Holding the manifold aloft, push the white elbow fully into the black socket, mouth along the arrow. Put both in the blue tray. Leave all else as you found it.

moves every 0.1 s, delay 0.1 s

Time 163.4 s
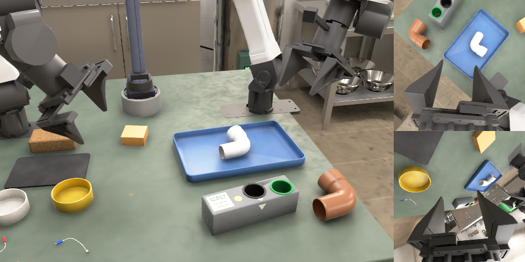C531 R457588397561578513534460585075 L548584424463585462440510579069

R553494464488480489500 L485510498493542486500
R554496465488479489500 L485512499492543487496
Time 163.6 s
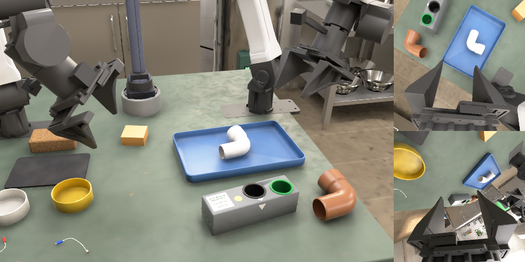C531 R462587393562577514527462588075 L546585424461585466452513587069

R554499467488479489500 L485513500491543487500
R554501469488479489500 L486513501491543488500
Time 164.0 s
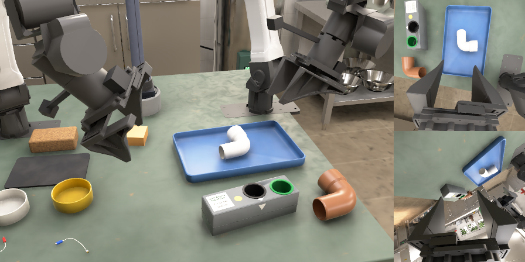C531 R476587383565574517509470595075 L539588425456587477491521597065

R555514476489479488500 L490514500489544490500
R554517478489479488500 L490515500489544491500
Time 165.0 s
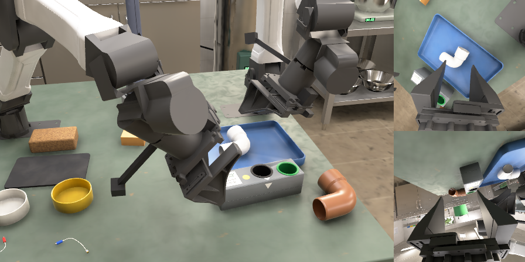C531 R508599369570565529467494594075 L527598427456590504576534555056

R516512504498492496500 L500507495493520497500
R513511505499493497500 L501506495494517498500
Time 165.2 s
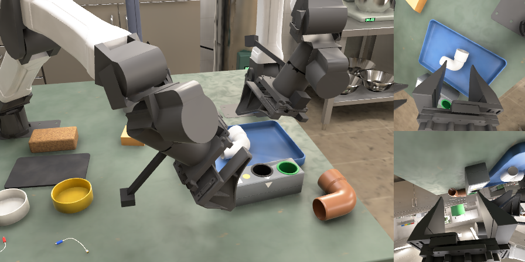C531 R511601369570564531463497593075 L526599428457590507582535545053

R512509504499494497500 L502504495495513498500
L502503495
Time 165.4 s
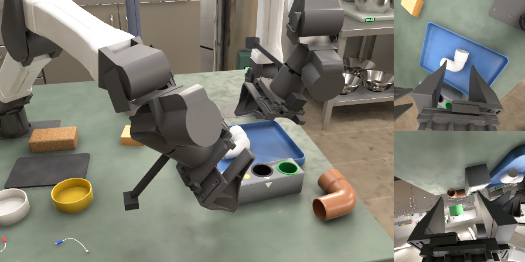C531 R512602369570564532461498592075 L526600428458590508585536538053

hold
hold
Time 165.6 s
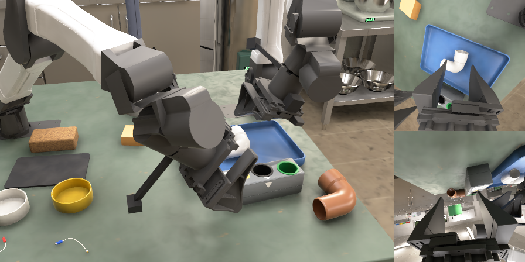C531 R513602369570564532460499591075 L526600428459591509587536535053

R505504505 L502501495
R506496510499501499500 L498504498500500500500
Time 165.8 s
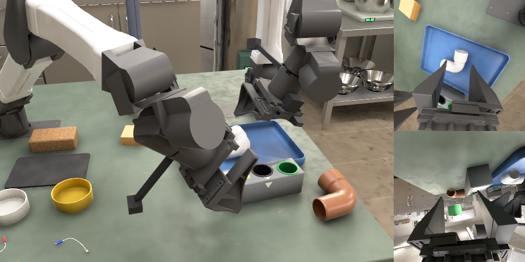C531 R513602369570563532459499591075 L526600428459591509587536534053

R508488517498505499500 L493509501503498502500
R510484529497507498500 L489515503504497503500
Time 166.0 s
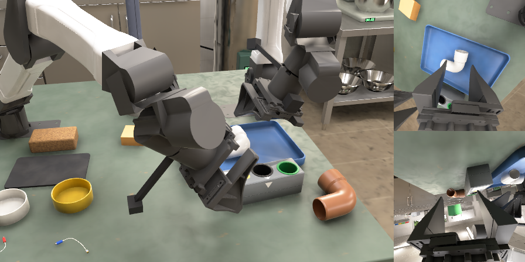C531 R513604370570563532460498591075 L525600427459591509587536533053

R512478538496509497500 L487521506505497504500
R520477536494509494500 L485524507
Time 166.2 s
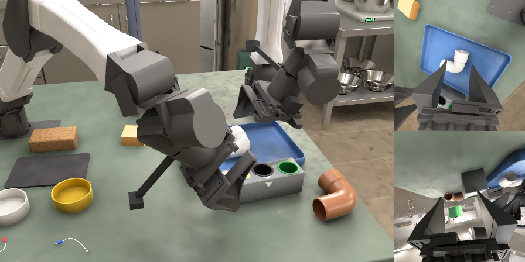C531 R512605374569565532462496592075 L525602428458590510587536535053

R526489530 L486524504503498504500
R528514519496507496500 L487522501501498504500
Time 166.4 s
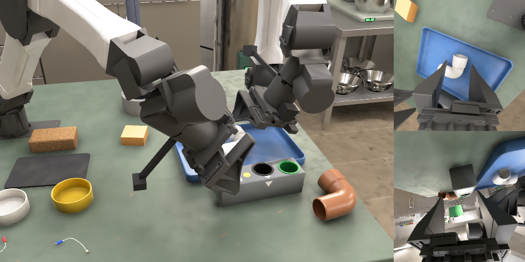C531 R515602383571564529464499593075 L523606430457589513586536536053

R526538509499506499500 L489521499
R522545504 L491518499
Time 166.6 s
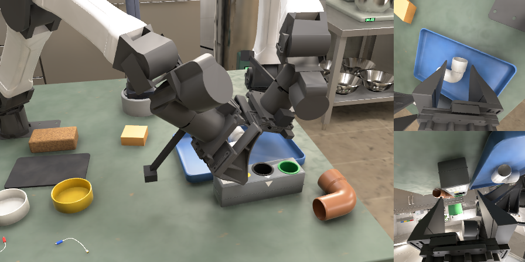C531 R518603386572563527465500594075 L522608430456589513585537537053

R520545501 L492515498
R514541501 L493511498
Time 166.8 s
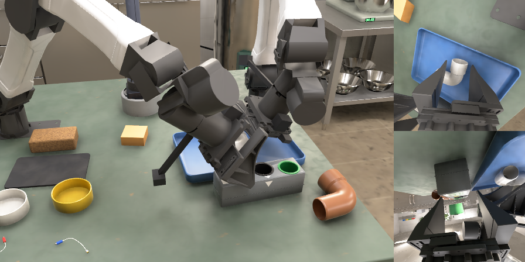C531 R522608386574563525467501594075 L521611430456589513585537537053

R510531501500503502500 L494508499
R508519501
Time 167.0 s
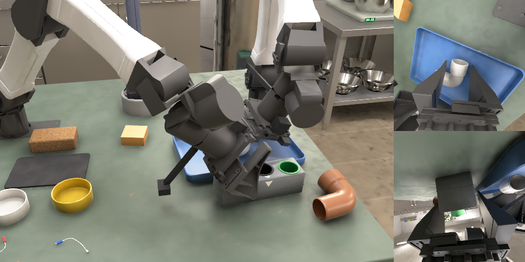C531 R523613386573564525468500595075 L521612430456589512585538537053

hold
hold
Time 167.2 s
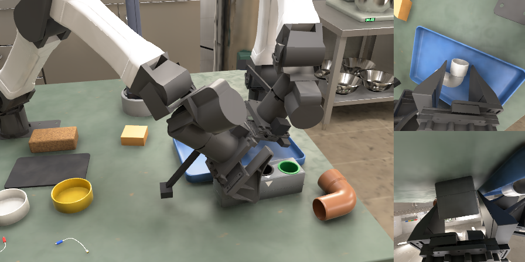C531 R524613386573563524468500595075 L520612430456589511585538537053

hold
R501512501501501501460 L499504502498501499460
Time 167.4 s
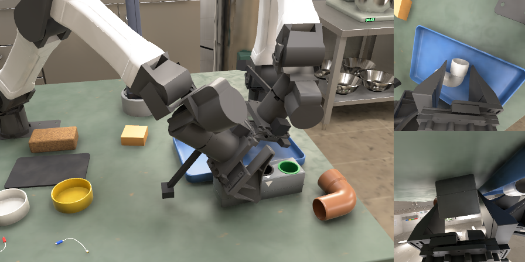C531 R524613386574563524469501595075 L520613429456589511585538537053

R501512502501500501460 L501506502496503497460
R501512502501500502460 L502506502495503497460
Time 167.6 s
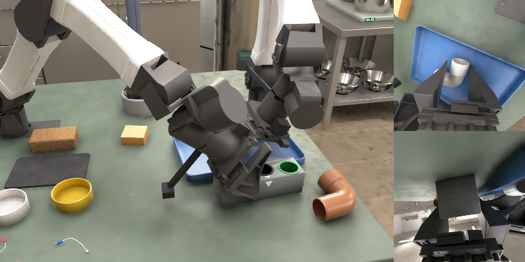C531 R525613386574563524469501595049 L520613429456589511585538537039

R501512501500500502490 L502505501496503497490
R501512502500500502490 L503505501497502497490
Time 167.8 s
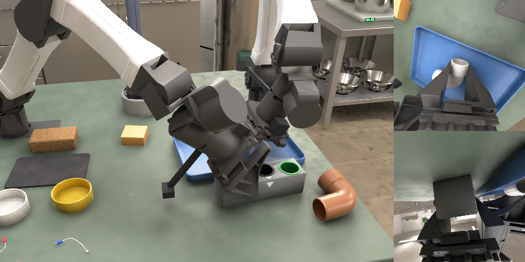C531 R525613386574563524469501595050 L520613430456589509585538535036

R501508501500500501490 L503503501498502497490
R503489497498500497500 L507491500
R503468493496499494500 L511475500
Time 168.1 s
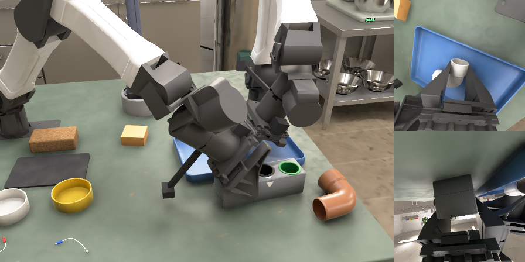C531 R525613386574563524469501595050 L520613430456590509586538535036

R500456491496498493500 L515456503497503498500
R496447491496497492500 L515439504495505498500
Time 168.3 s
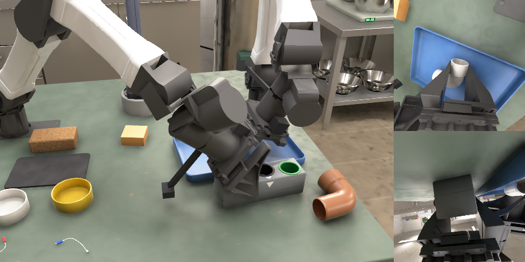C531 R525613386574563523469501595050 L521612430457590509586537535036

R491439493497497493500 L512436505490513498500
R486435494498497492500 L507442507485522497500
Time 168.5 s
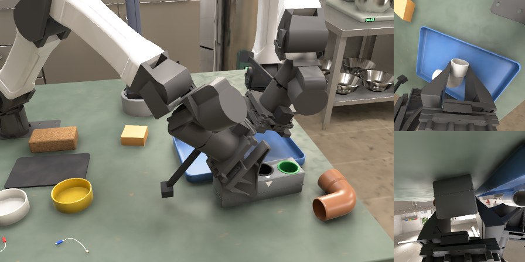C531 R523612385574563524469501595050 L523605428458590506586538533036

R479441500500497494500 L503455500480530495500
R471452508503496497500 L502467490474534494500
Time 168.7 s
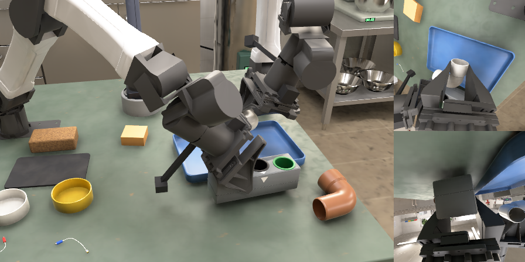C531 R520607384574563524469501595050 L524594427459591500589540521036

R464464515505495499500 L500473482471535494500
R458476521508494502500 L500475477469535493500
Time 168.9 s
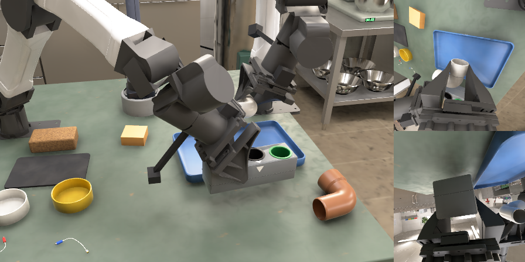C531 R518601384574562524468502595050 L524590427460592498591540507036

R456483524509494503500 L499473476468535493500
R457482524510494502500 L497469474467535493500
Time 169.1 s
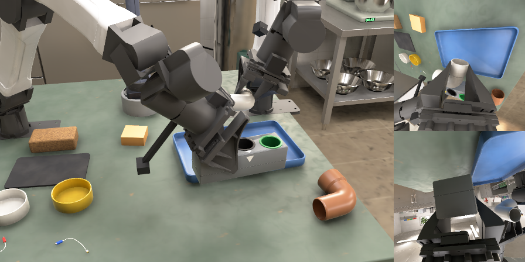C531 R513599386573563526467499594050 L523587425461592492592538488036

R458477525509494500500 L496467473466535492500
R460472526509495499500 L494467472466534492500
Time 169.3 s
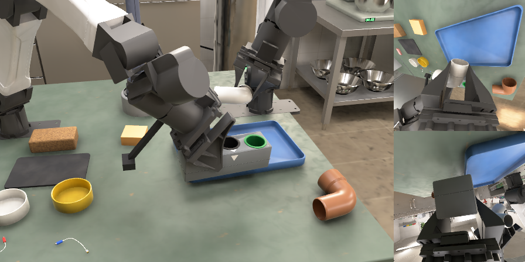C531 R506600389570565531466492594050 L522584422461591486589533469036

R461470526509495498500 L493469473466534492500
R462471527509495498500 L492471473466533492500
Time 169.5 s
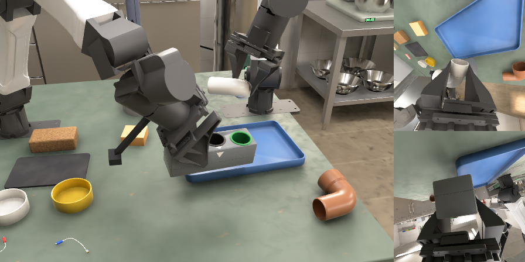C531 R500599392568565534465488593050 L521579419461590479583525451036

R463473529511495498500 L491477475467533491500
R463475531513496498500 L489481476467533491500
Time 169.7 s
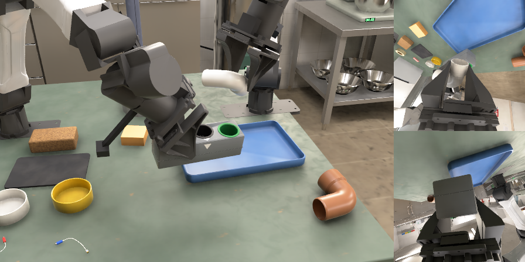C531 R495596395567564537464484592050 L519576416459587473575515436036

R465474534515496499500 L487481474466533491500
R468472536516496499500 L485481473465532491500
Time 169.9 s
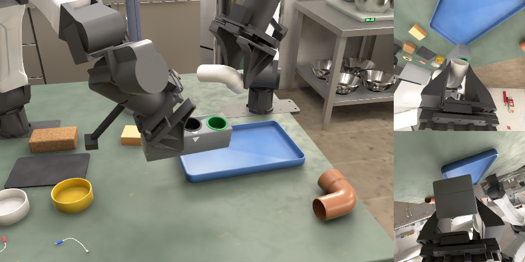C531 R490594398566563541463480591050 L518574414458585468565504424036

R472471535516496499500 L484482473464531490500
R475470534516497498500 L481482474463531490500
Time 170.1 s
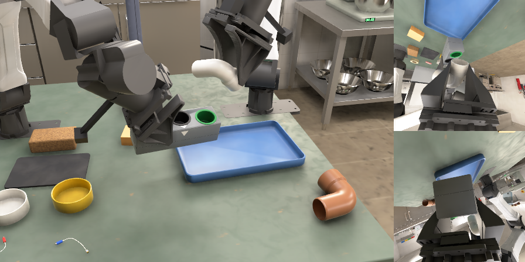C531 R485593402564562546463473589050 L515571411455581462553490416036

R478471532516498498500 L480481475462530491500
R480472530516498498500 L479478476461529491500
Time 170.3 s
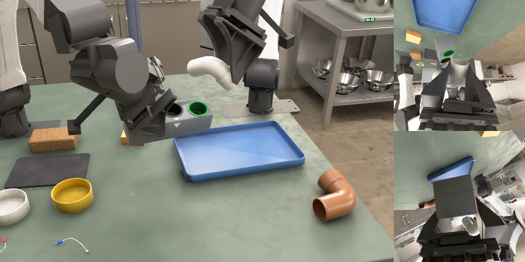C531 R482590406563560550462468587050 L513569409452576457540476412036

R483474527515499498500 L477475478460528491500
R486475523513499497500 L476473479460527492500
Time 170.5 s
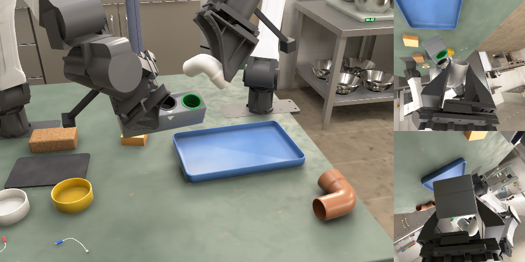C531 R479588409562557554462462584050 L510567407448571453527461412036

R489477520512499497500 L476472482462524493500
R491478517510500497500 L477474483465521493500
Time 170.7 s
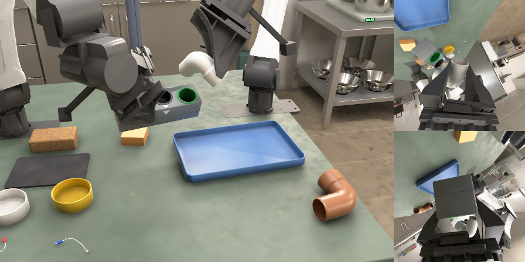C531 R477586412561555557462457582050 L506565405444565449514446417036

R493480514508500496500 L476486483473516494500
R495481511506500496500 L475499481480511496500
